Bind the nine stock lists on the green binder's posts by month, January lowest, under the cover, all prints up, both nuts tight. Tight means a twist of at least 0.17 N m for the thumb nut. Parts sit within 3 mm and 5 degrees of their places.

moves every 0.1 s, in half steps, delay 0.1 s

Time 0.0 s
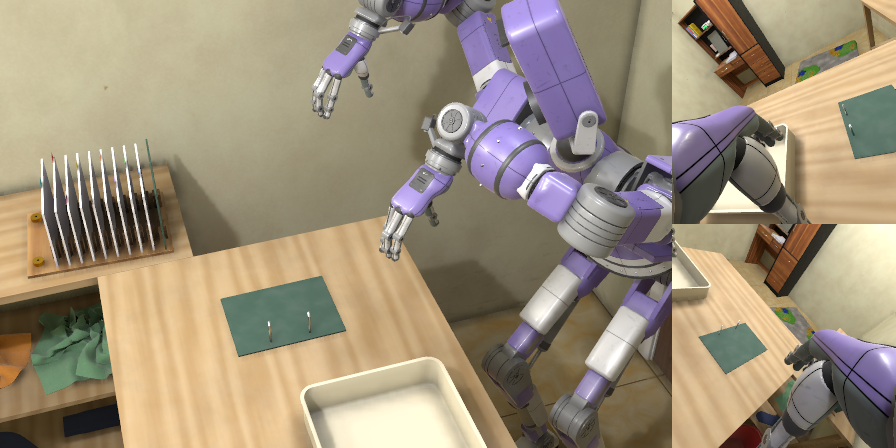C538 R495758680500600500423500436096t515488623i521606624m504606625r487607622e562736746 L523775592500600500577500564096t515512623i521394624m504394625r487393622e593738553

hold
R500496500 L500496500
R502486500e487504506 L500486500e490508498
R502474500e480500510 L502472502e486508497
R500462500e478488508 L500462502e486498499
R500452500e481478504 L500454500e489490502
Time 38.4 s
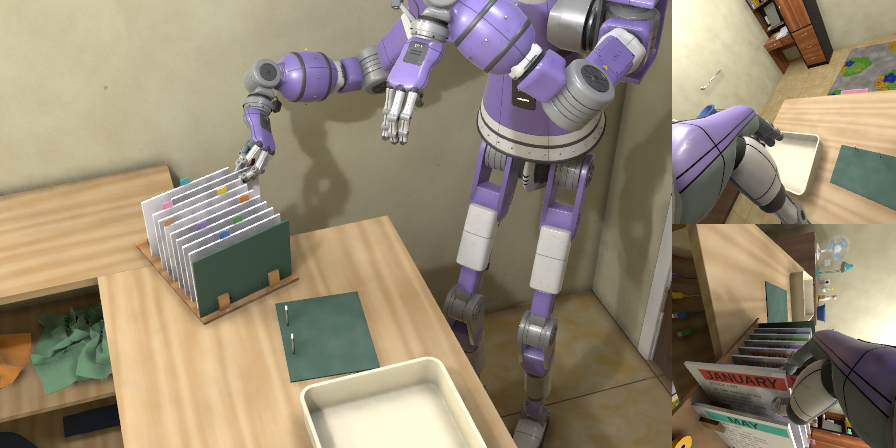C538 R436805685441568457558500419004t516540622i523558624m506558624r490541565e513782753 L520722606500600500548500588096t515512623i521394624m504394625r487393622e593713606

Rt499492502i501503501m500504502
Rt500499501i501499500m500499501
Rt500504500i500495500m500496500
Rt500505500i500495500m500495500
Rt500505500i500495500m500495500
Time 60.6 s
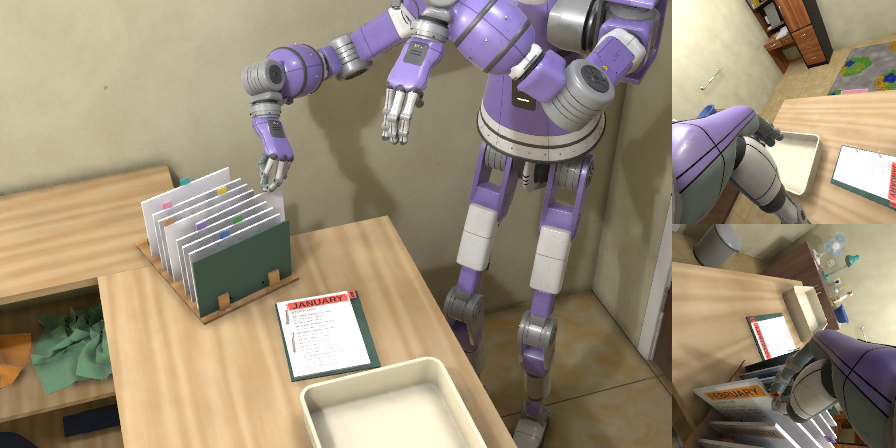C538 R452797664465590475558500419001t515537624i524553625m507553624r490541560e495770750 L520722606500600500548500588096t515512623i521394624m504394625r487393622e593713606

R500494500t500494500i500507500m500507500r500500501
R500482500t500492500i500510500m500509500r500499504
R500474498498500502500t500494500m500508500r500499505
R500480498495500507500m500505501
R500492498492500511500r500500503
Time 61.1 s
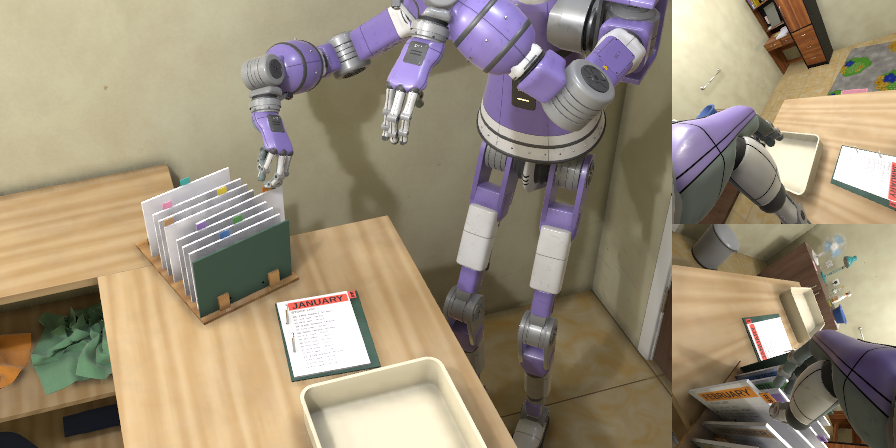C538 R452793664463589473558500418019t515530624i524563625m507564624r490540564e495770751 L520722606500600500548500588096t515512623i521394624m504394625r487393622e593713606

R500498498494500509500
hold
hold
hold
hold
hold
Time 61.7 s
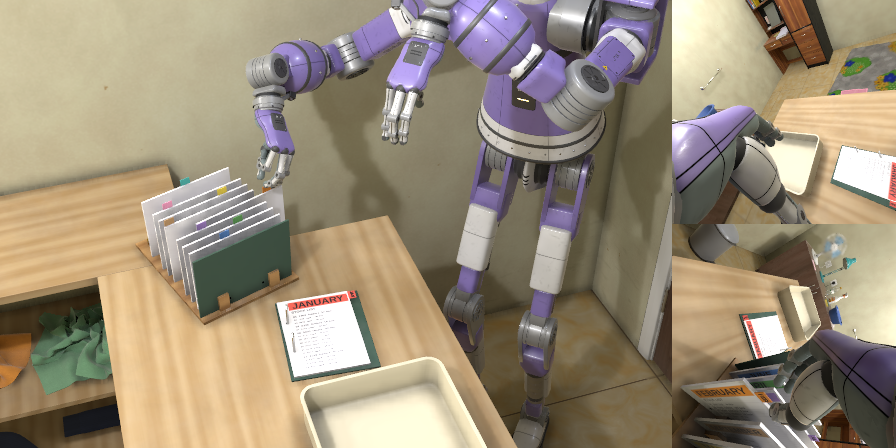C538 R452793664459587471558500419020t515530624i524564625m507564625r490540566e496771751 L520722606500600500548500588096t515512623i521394624m504394625r487393622e593713606

R498512502500496500500
R496526501500494500500
R496538501
R498544500500498500500
R500542500
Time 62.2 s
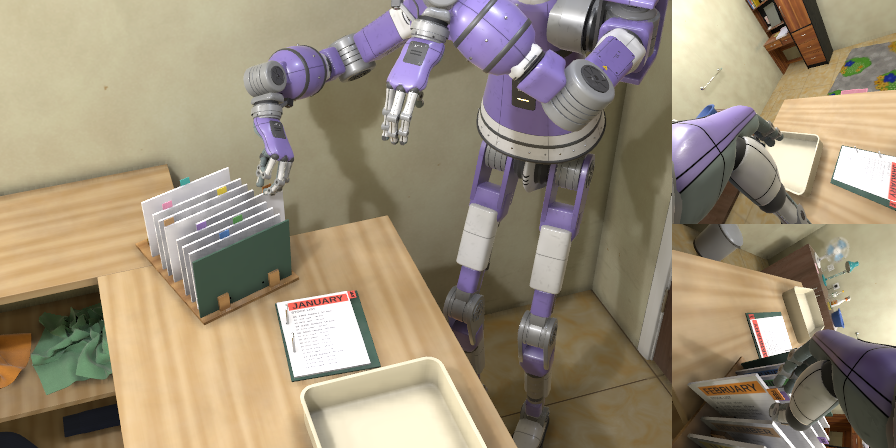C538 R451800664460587470560500420020t515530624i524564625m507564625r490540566e498772751 L520722606500600500548500588096t515512623i521394624m504394625r487393622e593713606

R502538500
R502524500
hold
hold
Rt500502500i500498500m500497500
Rt500504500i500496500m500495500
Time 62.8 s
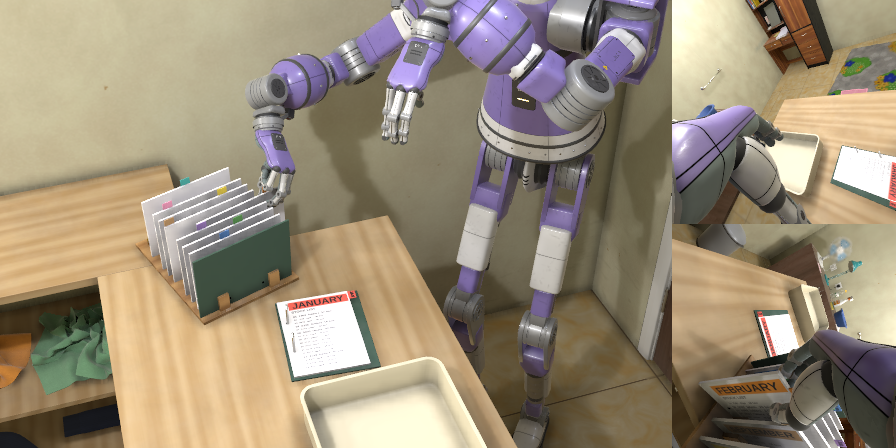C538 R451805664460587470560500420019t515530624i524564625m507564625r490540566e499774751 L520722606500600500548500588096t515512623i521394624m504394625r487393622e593713606

Rm500495500
Rt500503500i500496500m500495500
Rt500503500i500496500m500495500
Ri500496500m500495500
Rt500503501i499495500m500495500
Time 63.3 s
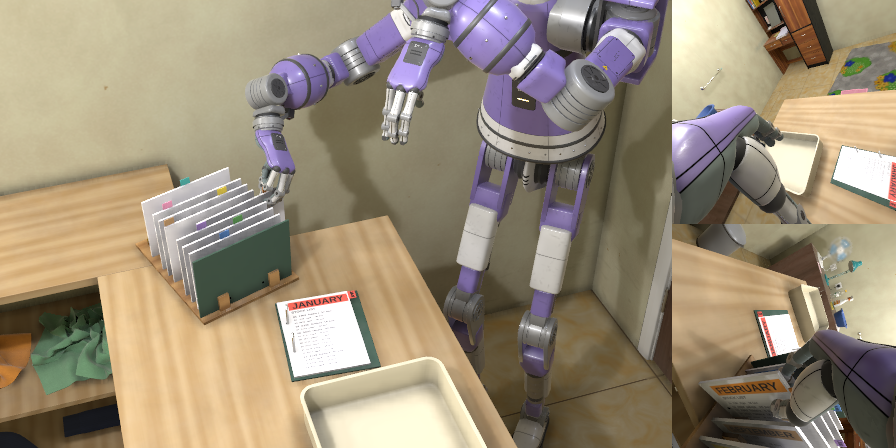C538 R451805664460587470560500420007t515535624i524557625m507556625r490540566e499774751 L520722606500600500548500588096t515512623i521394624m504394625r487393622e593713606

Rt500503501i499495500m500494500
Rt500504500i500495500m500499499
Rt500506500i500497500
Rt500506498i499498499m499495498
Rt501514495i498494497m499491497r500501498
Rt502521491i497489495m498487494r500500497
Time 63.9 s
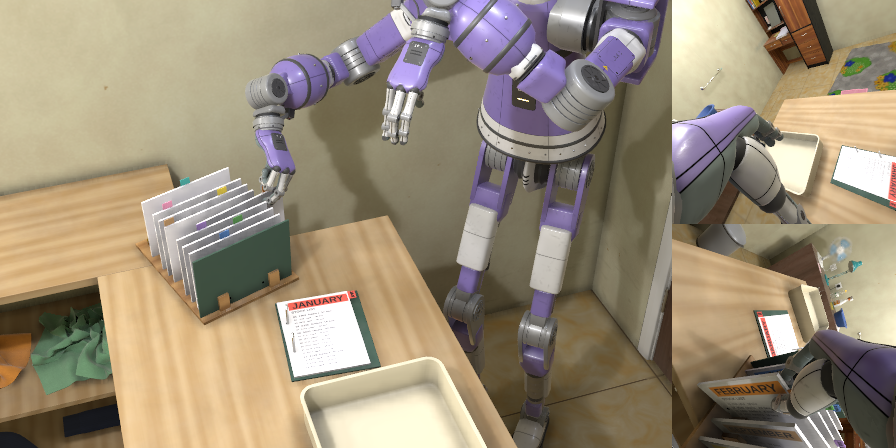C538 R451805664460587470560500420001t515538625i524554626m507554626r490540566e499774751 L520722606500600500548500588096t515512623i521394624m504394625r487393622e593713606

Rt502522490m499487493
Rt502522491i498489496r500500497
Rr500500497
Ri497489495m497488494
Rr500500497
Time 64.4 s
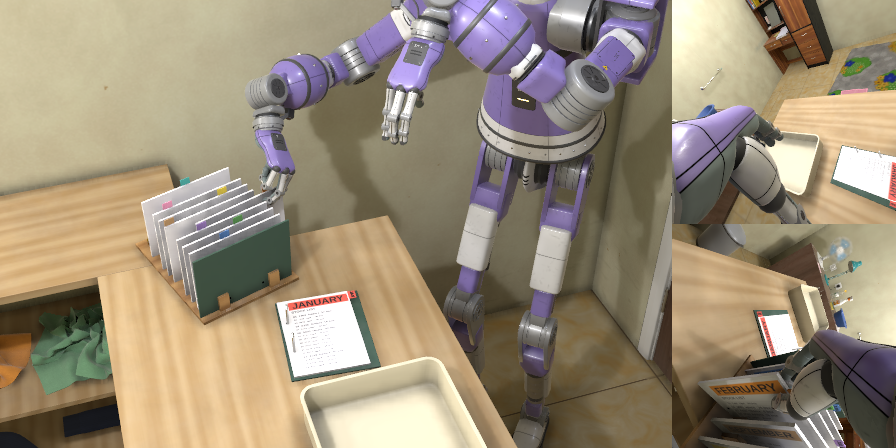C538 R451805664460587470560500420000t516539624i524553625m509553625r490540561e499774751 L520722606500600500548500588096t515512623i521394624m504394625r487393622e593713606

hold
hold
Rr500501498
R498486500
R498462500
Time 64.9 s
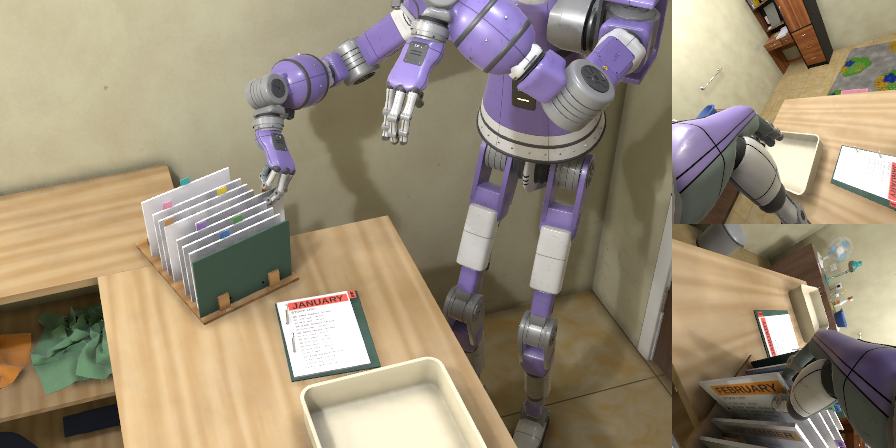C538 R451804664460587470560500420000t515539624i523553625m508553625r490541558e499774751 L520722606500600500548500588096t515512623i521394624m504394625r487393622e593713606

R500434500502500502500r500501499
R500414498e474474499
R500406490507500507500e463466491
R496406479513500515500r499501499
R497412465520498522500
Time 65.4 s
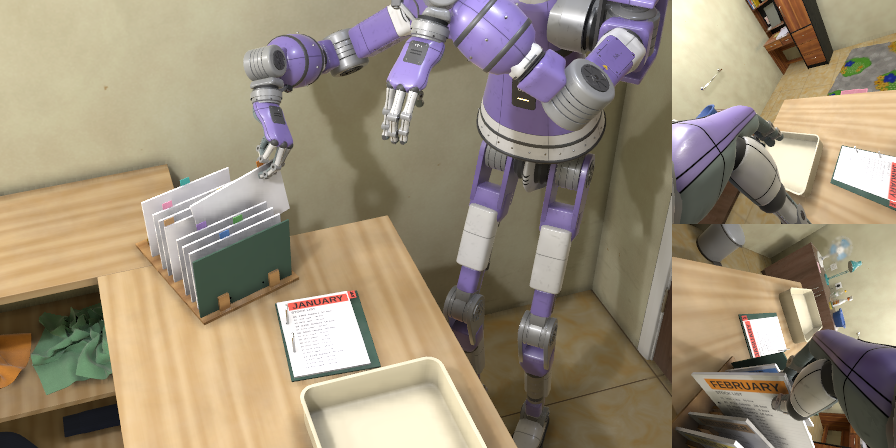C538 R451783662455586475560508421000t515539624i523553625m508553626r490542556e490765749 L520722606500600500548500588096t515512623i521394624m504394625r487393622e593713606

R498414449525498529500
R501422441528496534500e431420436
R507440440530494536500e449446415
R514458439529490538500
R518468436529484540500
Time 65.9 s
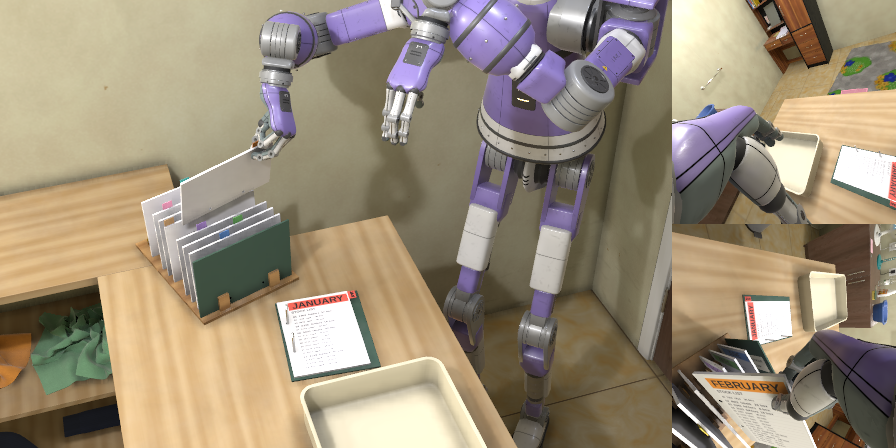C538 R451765648431572493555546430000t515539624i523553625m508553626r489543556e475749731 L520722606500600500548500588096t515512623i521394624m504394625r487393622e593713606

R524480439527478540500
R527490444523476539500
R532498447523474539500i499491497
R534504449521472539500
R535510454517470538500
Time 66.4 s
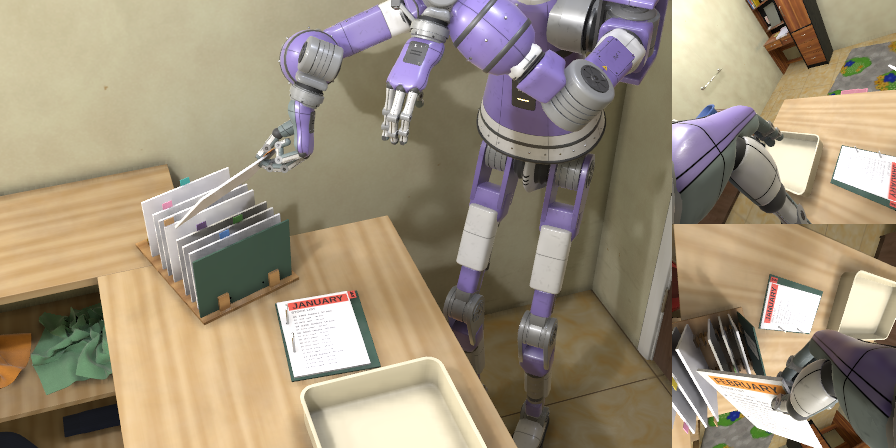C538 R457762633412546489545577456000t515538625i524552625m508553626r489543556e475749711 L520722606500600500548500588096t515512623i521394624m504394625r487393622e593713606

R539518456515470539500
R542526461513468539500
R544534462511468539500
R548544464509466538500
R551552467505464538500
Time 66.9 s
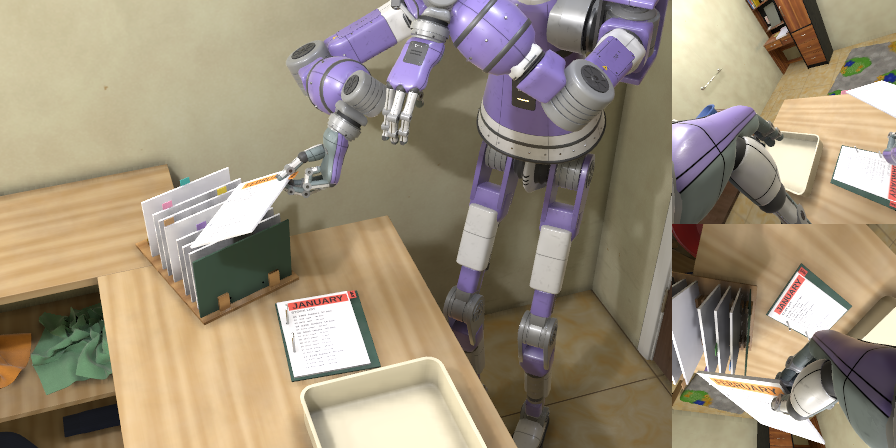C538 R468768622407515466524594476000t515538625i524552625m508553626r489543556e478754704 L520722606500600500548500588096t515512623i521394624m504394625r487393622e593713606

R554564472502464533500
R557578476500464531500
R556588482500464522500
R551598489499468514500
R542596496499476506500
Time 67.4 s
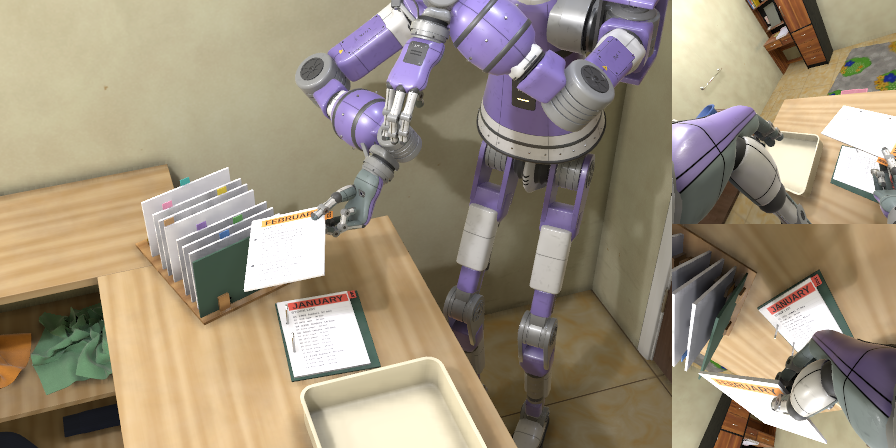C538 R483789615421494439508598481000t515538625i524552625m508553626r489543556e483763708 L520722606500600500548500588096t515512623i521394624m504394625r487393622e593713606

R531590500500484502500t503523490
R520578502500490500500
R518574503500492500500
R516564503500494500500
R512558502500496500500
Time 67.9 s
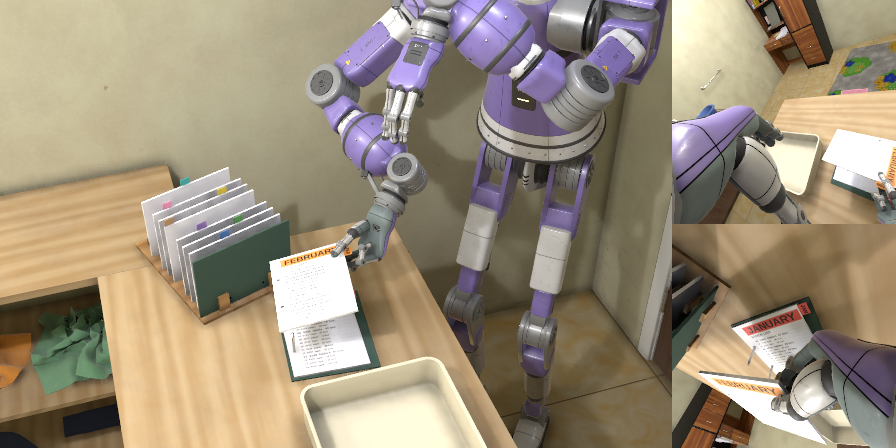C538 R490810615428494431508598482000t516538625i524552625m508552626r489543556e488770710 L520722606500600500548500588096t515512623i521394624m504394625r487393622e593713606

R508540501
hold
hold
hold
R498500500
